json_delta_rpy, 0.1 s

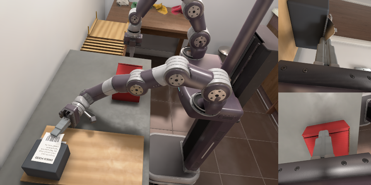R 399 -189 1016, -1 0 -100, -100 1 1, 0. L 649 344 968, 32 95 1, 0 -1 100, 0. Base. Camera 378 731 1636, -4 -71 -71, -99 -5 11

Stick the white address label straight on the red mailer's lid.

{}
